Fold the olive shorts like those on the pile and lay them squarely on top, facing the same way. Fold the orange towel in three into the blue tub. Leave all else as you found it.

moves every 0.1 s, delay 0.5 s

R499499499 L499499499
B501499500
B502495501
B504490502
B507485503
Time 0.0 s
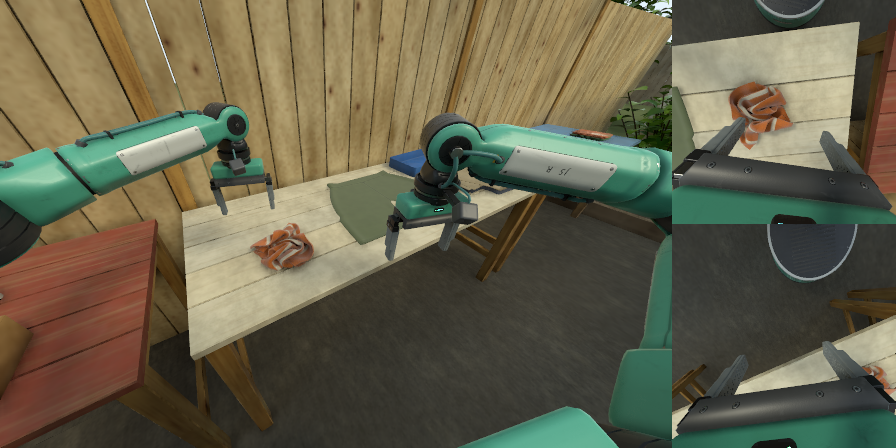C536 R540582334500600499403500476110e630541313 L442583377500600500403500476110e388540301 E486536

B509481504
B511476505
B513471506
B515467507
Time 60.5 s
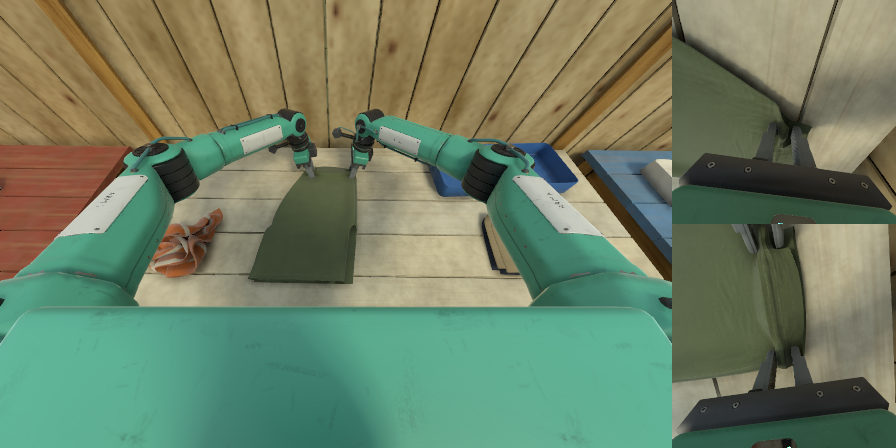C558 R512659402479598501500500600022e580584330 L477658404521598501500499600022e414583329 E500558

R501504496499500500494 L500503496500500501495
R501504497 L499503497
R501504497499500499495
hold
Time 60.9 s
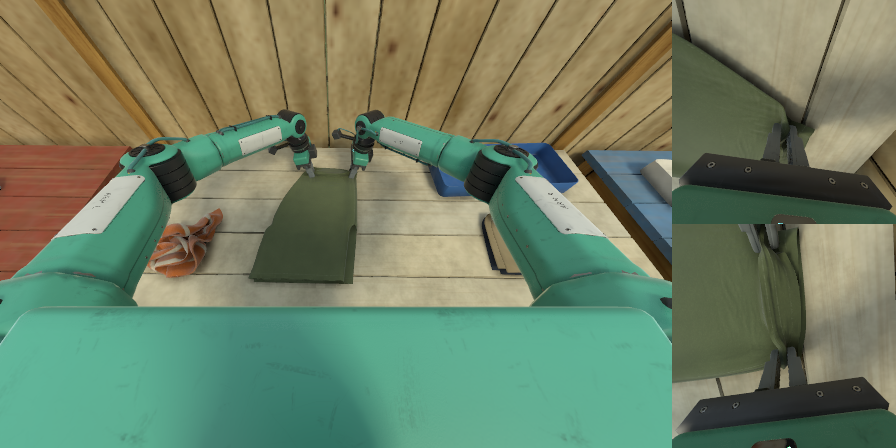C558 R512659401479598501500499600011e582584329 L477658403521598501500499600010e412583329 E500558

L499502498499500500500
hold
hold
L500500498499501501500
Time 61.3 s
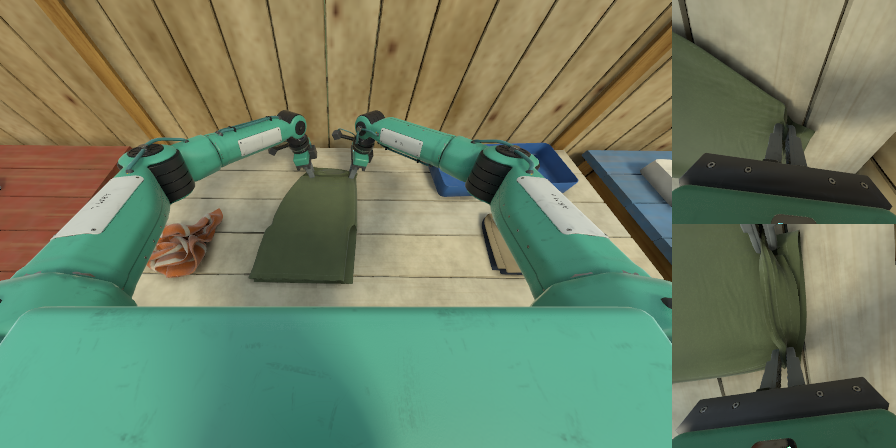C558 R512659401479598501501499600008e582585329 L477658402521598501500499600006e411583329 E500558

R502504497 L500497498499501501510
L500495499
L500494502499500500520
L500494505498500500500
L500496506496500501515
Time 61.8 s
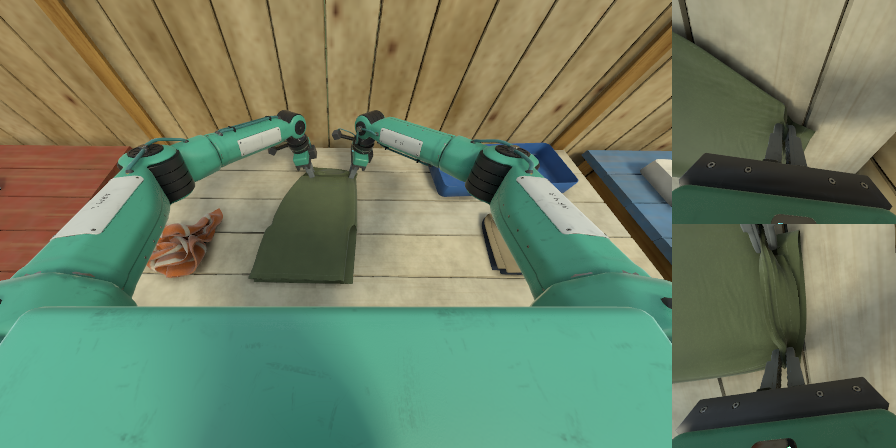C558 R512659401479598501501499600008e582584329 L477658402521598501500499600006e411583329 E500558

L500499507495500501500
L500500506496500500500
L499502504497500500500
R501504497 L499503501498500500500
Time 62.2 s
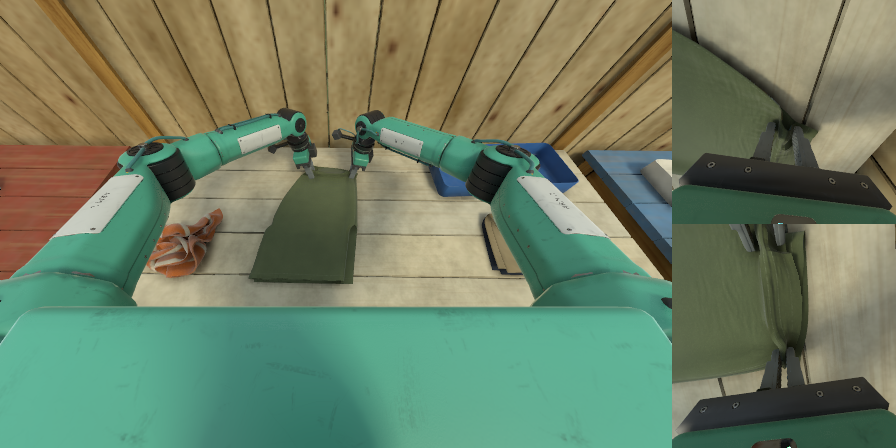C558 R512659400479598501501500600008e583584329 L478657402521598499501500600033e412583329 E500558

L500504500499500500500
L499503499
L500501499
L500500499
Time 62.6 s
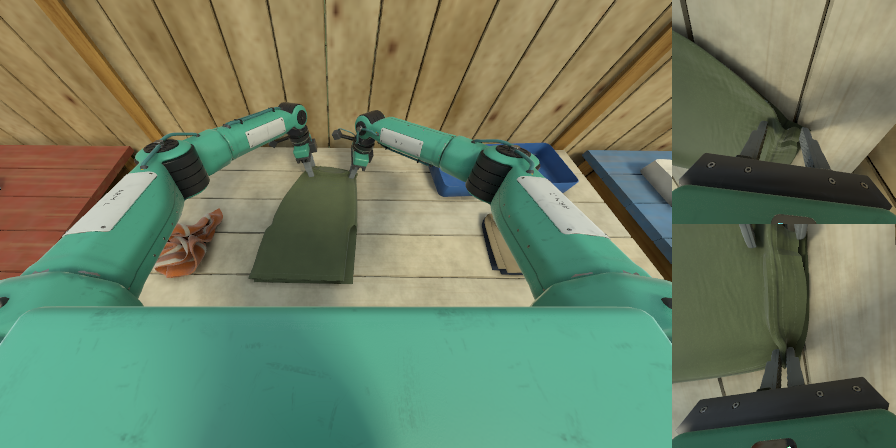C558 R512659400479598501501500600008e582584329 L477656406520598493501507600048e420582331 E500558

hold
hold
hold
L500500499
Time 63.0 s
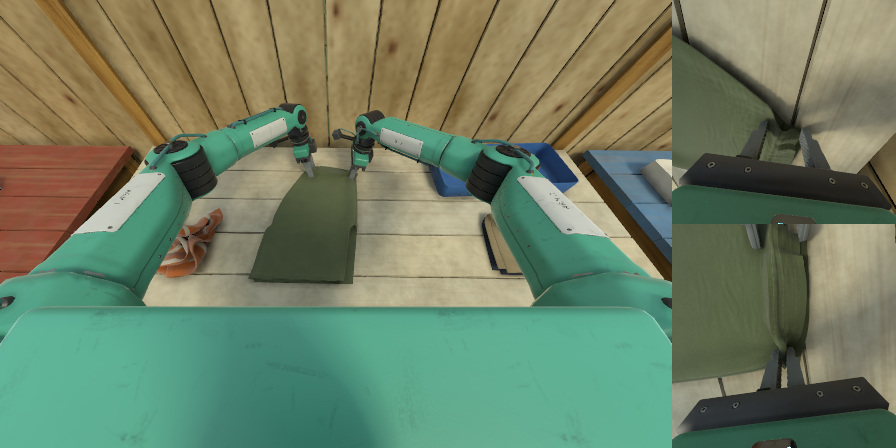C558 R512659400479598501501500600008e582584329 L477658406520597491501509600048e423583331 E500558

L501502499
L501502498
L501502498
hold
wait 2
